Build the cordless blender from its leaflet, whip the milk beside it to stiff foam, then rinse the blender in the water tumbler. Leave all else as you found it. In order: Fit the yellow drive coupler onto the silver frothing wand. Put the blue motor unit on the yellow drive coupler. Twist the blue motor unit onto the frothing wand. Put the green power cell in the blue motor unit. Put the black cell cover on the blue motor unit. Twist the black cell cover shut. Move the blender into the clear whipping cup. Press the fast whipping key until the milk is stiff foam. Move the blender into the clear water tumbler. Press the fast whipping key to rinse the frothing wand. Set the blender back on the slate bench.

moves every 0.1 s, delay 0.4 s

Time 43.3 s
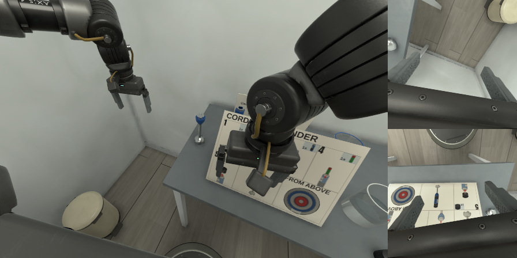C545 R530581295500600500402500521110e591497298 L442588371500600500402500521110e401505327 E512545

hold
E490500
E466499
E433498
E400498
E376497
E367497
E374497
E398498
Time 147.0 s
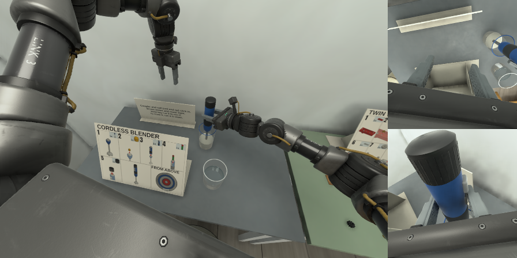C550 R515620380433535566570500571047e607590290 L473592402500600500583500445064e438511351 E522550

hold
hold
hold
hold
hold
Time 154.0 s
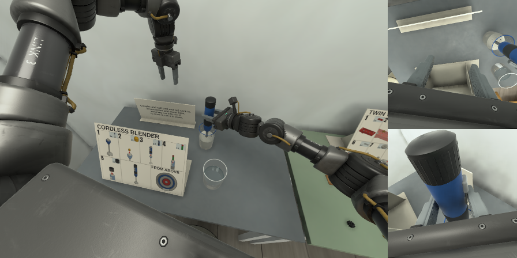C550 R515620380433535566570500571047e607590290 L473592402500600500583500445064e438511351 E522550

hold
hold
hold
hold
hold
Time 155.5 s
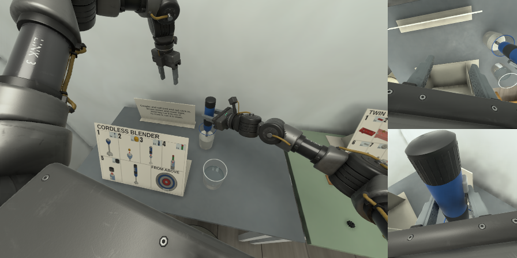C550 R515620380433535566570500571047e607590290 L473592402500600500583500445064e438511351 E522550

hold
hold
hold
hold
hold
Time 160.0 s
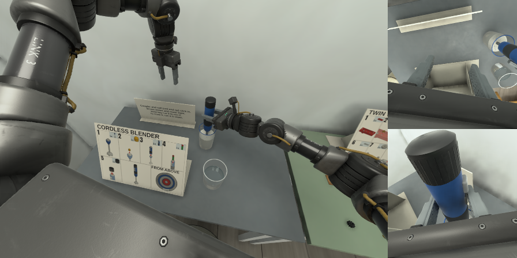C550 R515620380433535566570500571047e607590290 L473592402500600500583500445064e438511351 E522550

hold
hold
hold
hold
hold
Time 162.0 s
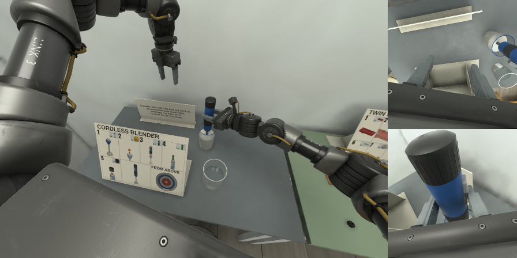C550 R515620380433535566570500571047e607590290 L473592402500600500583500445064e438511351 E522550

hold
hold
R500502499
R499511499
R499520499
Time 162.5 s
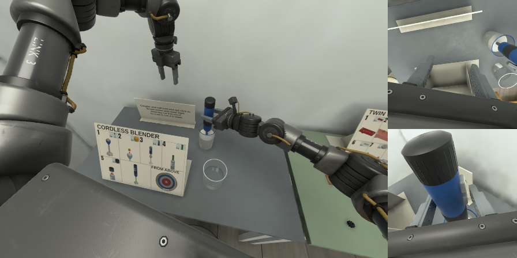C550 R515620380433535566570500571065e607590290 L473592402500600500583500445064e438511351 E522550

R499523499
R500520500500500499500
R500512500
hold
hold
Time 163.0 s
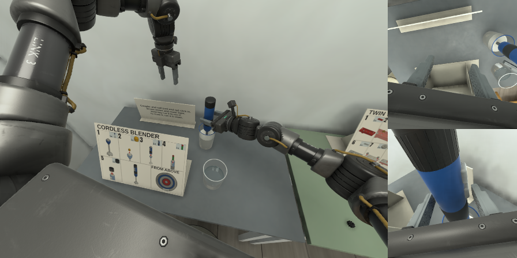C550 R515625380433535566570500571066e606592289 L473592402500600500583500445064e438511351 E522550

R500499499500500500460
R500500499500500500460
R500500500500500500460
R500500500500500500460
R500499500500500500460
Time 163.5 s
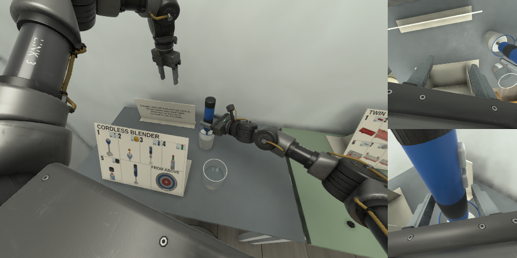C550 R515629380434535566570499571066e604595289 L473592402500600500583500445064e438511351 E522550

R500499500500500500490
R500499500500500500490
R500499500500500500490
hold
hold
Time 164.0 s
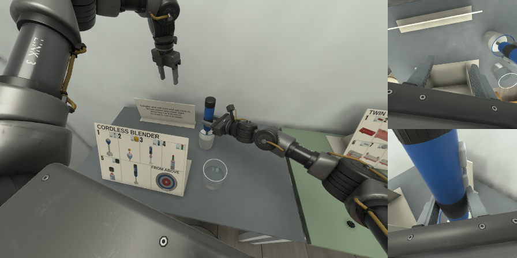C550 R515629379434535566570499571044e604595289 L473592402500600500583500445064e438511351 E522550

hold
hold
hold
hold
hold
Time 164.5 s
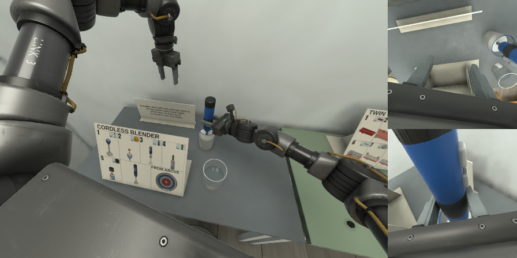C550 R515629380434535566570500571044e604595289 L473592402500600500583500445064e438511351 E522550

hold
R500487499
R500475499
R500460500
R500455499
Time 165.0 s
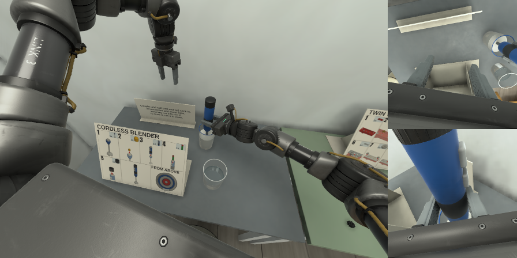C550 R515629380434535566570500571044e604595289 L473592402500600500583500445064e438511350 E522550

R500450499
R500451499
R500452499
R500453500
R500460498
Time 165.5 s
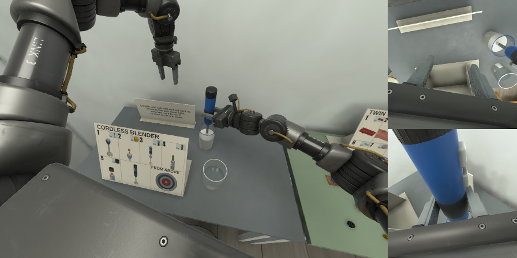C550 R515614379434536566570500571044e607588291 L473592402500600500583500445064e438511350 E522550

R500467495
R501476484500498500500
R502481471500496500500
R504487456500494500500
R505489446500492500500
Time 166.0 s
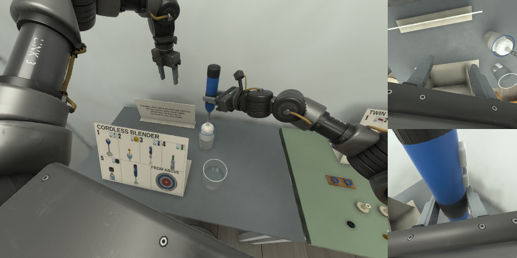C550 R515593379434536566570500571044e610574294 L473592402500600500583500445064e438511350 E522550

R506493441500491500500
R505496439500491500500
R505500440500492501500e527502475
R504503440500492501500e526504474
R505509444500492501500e523509473
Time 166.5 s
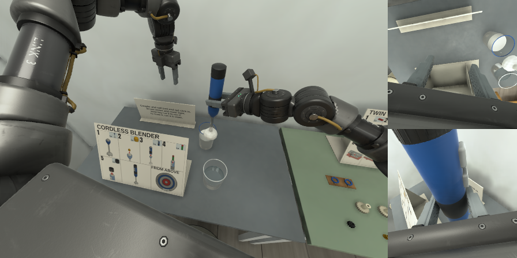C550 R516585360428536560564500577044e619570289 L473592402500600500583500445064e438511350 E522550

R504513450501492501500e518514474
R503517464
R501517480500497500500
R500512492
hold
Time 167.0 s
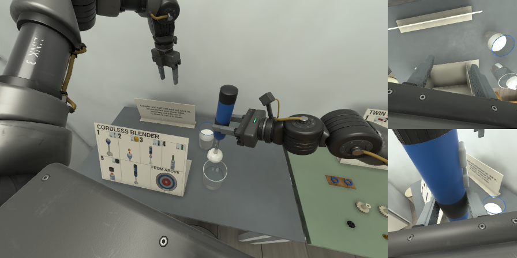C550 R519587332421535550553500585044e632571277 L473592402500600500583500445064e438511350 E522550

hold
hold
hold
hold
hold
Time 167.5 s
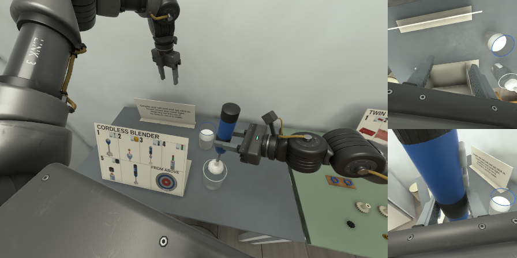C550 R520593324419535546549500587044e635577271 L473592402500600500583500445064e438511350 E522550

hold
hold
hold
hold
hold
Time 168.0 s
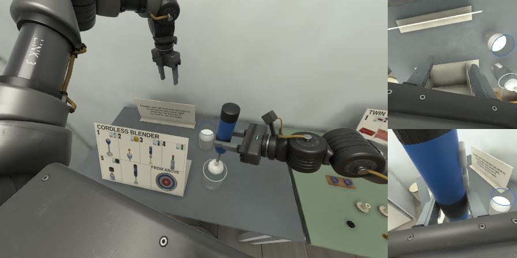C550 R519593324419535546549500587044e635577271 L473592402500600500583500445064e438511351 E522550

R500511499
R500525499
R501540499
R501545500
R501546499
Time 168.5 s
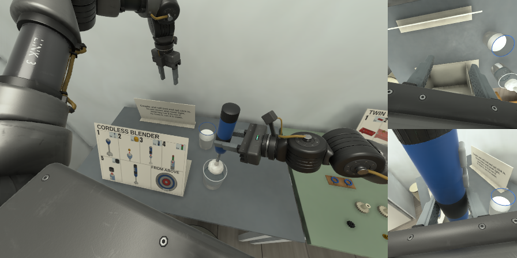C550 R519593324419535546549499587044e635577271 L473592402500600500583500445064e438511351 E522550

R500542499e494527486
R500534499e496519489
R500528499
R500524499
R500521499
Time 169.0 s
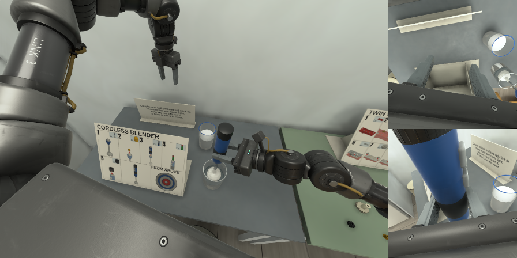C550 R519614324419535546549499587044e632592264 L473592402500600500583500445064e438511350 E522550

R500517499
R500510499
R500504499
hold
R500500500
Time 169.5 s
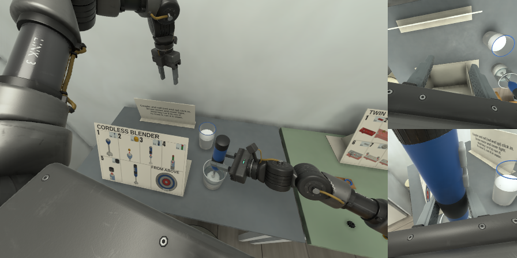C550 R520628324419535546549499587044e630601259 L473592402500600500583500445064e438511350 E522550

hold
hold
R500499500
hold
hold
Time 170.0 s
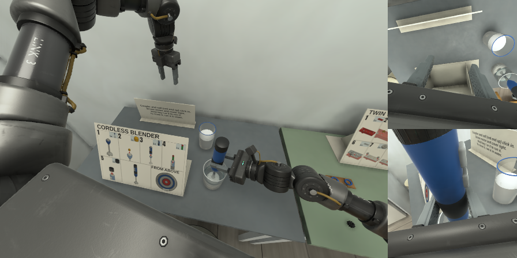C550 R520629324419535546549499587044e630602258 L473592402500600500583500445064e438511351 E522550

hold
hold
hold
hold
hold
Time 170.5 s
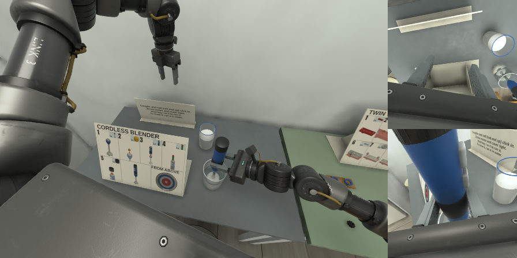C550 R520629324419535546549500587044e630602258 L473592402500600500583500445064e438511351 E522550

R500500500500500500522
hold
hold
hold
hold
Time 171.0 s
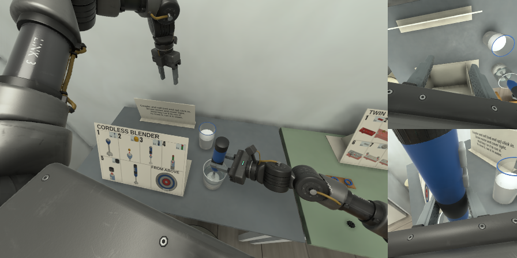C550 R520629324419535546549500587044e630602259 L473592402500600500583500445064e438511351 E522550

hold
R500498499
R500489500
R500480500
R500476501
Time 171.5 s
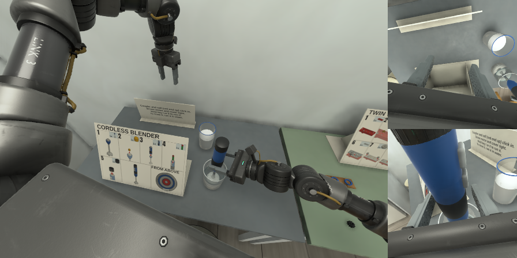C550 R520629324419535546549500587066e630602259 L473592402500600500583500445064e438511351 E522550

R500480500
R500487501
hold
hold
R500500499500500500476
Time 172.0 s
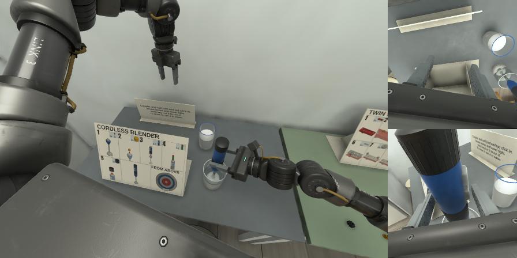C550 R520622325419535546549500587066e631599261 L473592402500600500583500445064e438511351 E522550

hold
hold
hold
hold
R500500500500500500495
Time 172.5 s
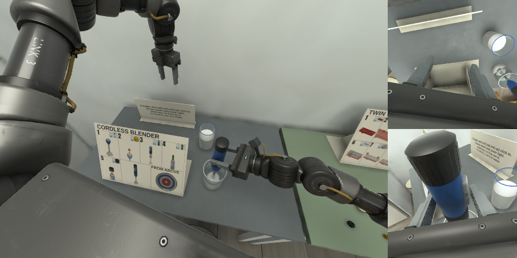C550 R520620325419535546549500587053e631597262 L473592402500600500583500445064e438511351 E522550

hold
hold
hold
hold
hold
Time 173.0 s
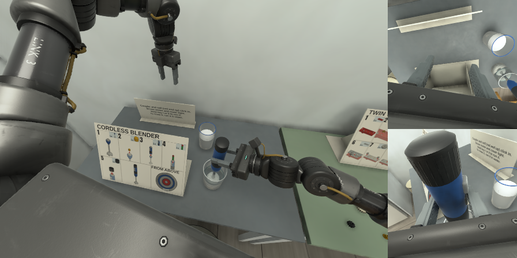C550 R520620325419535546549500587047e631597262 L473592402500600500583500445064e438511351 E522550

R500501500
hold
hold
hold
hold
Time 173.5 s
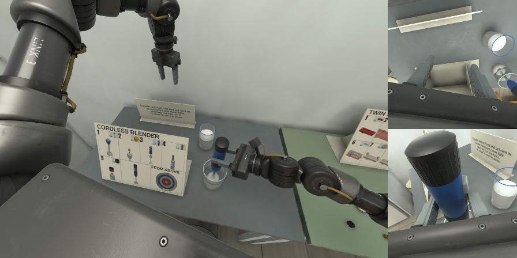C550 R520620325419535546549500587047e631597262 L473592402500600500583500445064e438511351 E522550

hold
hold
hold
hold
hold
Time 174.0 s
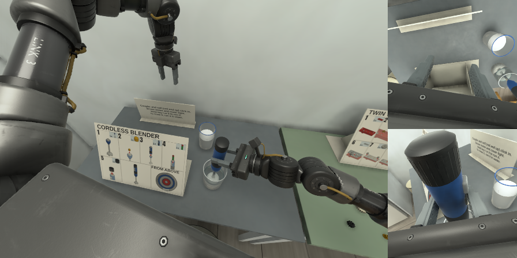C550 R520620325419535546549500587047e631597262 L473592402500600500583500445064e438511351 E522550

hold
hold
hold
hold
hold
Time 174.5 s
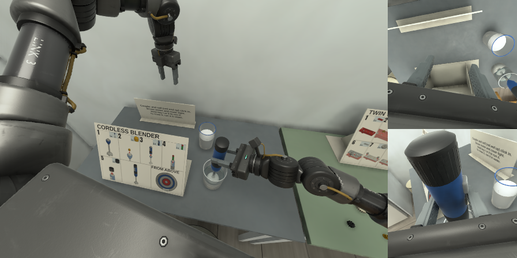C550 R520620325419535546549500587047e631597262 L473592402500600500583500445064e438511351 E522550

hold
hold
hold
hold
hold
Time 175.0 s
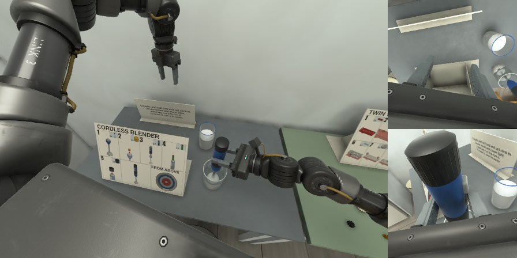C550 R520620325419535546549500587047e631597262 L473592402500600500583500445064e438511351 E522550

hold
hold
hold
hold
hold
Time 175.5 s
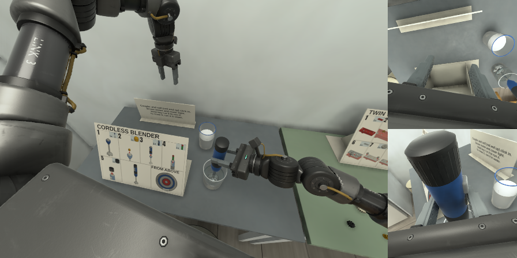C550 R520620325419535546549500587047e631597262 L473592402500600500583500445064e438511351 E522550

hold
hold
hold
hold
hold
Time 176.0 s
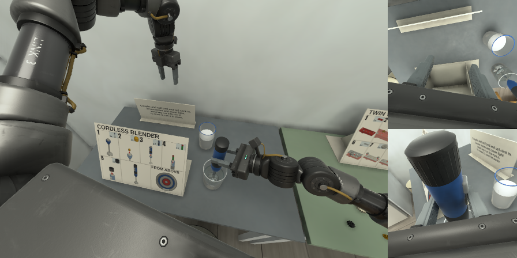C550 R520620325419535546549500587047e631597262 L473592402500600500583500445064e438511351 E522550

hold
hold
hold
hold
hold
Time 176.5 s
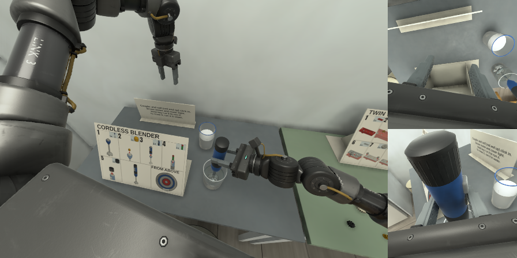C550 R520620325419535546549500587047e631597262 L473592402500600500583500445064e438511351 E522550

hold
hold
hold
hold
hold
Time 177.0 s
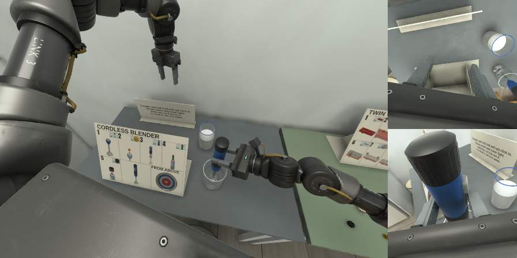C550 R520620325419535546549500587047e631597262 L473592402500600500583500445064e438511351 E522550

hold
hold
hold
hold
hold
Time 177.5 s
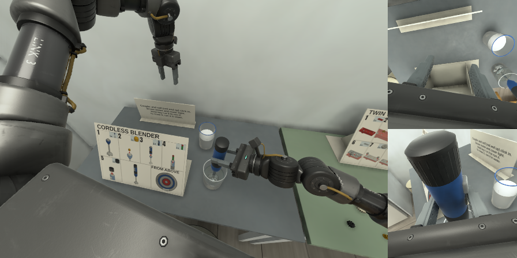C550 R520620325419535546549500587047e631597262 L473592402500600500583500445064e438511351 E522550

hold
hold
hold
hold
hold
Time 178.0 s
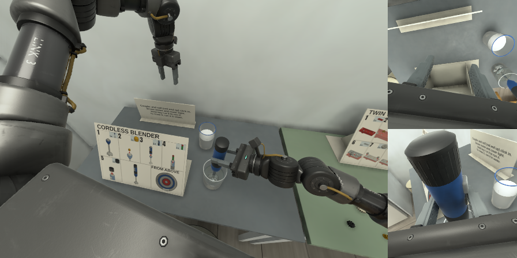C550 R520620325419535546549500587047e631597262 L473592402500600500583500445064e438511351 E522550

hold
hold
hold
hold
hold
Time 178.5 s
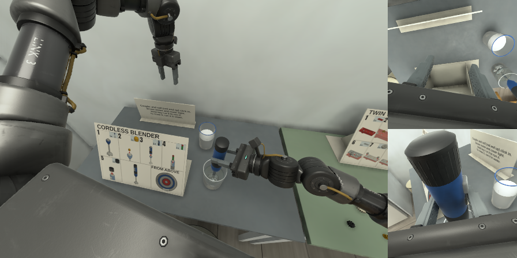C550 R520620325419535546549500587047e631597262 L473592402500600500583500445064e438511351 E522550

R500501500500500500519
hold
hold
R500500500
hold
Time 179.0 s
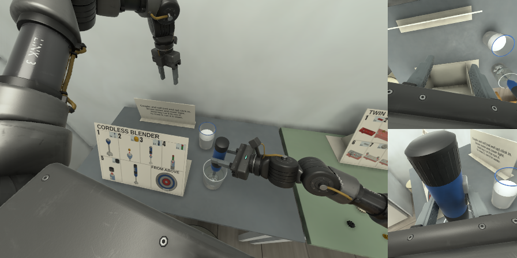C550 R520620325419535546549500587047e631597262 L473592402500600500583500445064e438511351 E522550

R500507500
R500517499
R500523499
R500523499
R500516499501500500500
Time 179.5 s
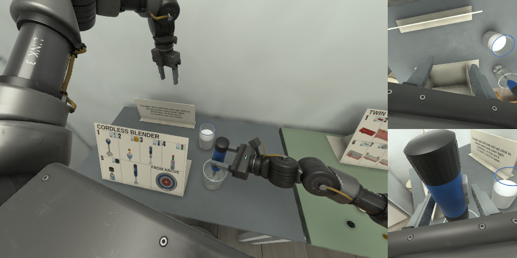C550 R520620325419535546549500587066e631597262 L473592402500600500583500445064e438511351 E522550

hold
hold
R500500500500500500460
R500500500500500500460
R500500500500500500460
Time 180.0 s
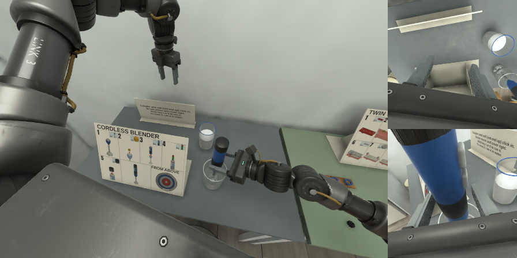C550 R520630324419535546549499587066e629603258 L473592402500600500583500445064e438511351 E522550

R500499500500500500460
R500500500500500500490
R500500500500500500490
R500500500500500500490
hold
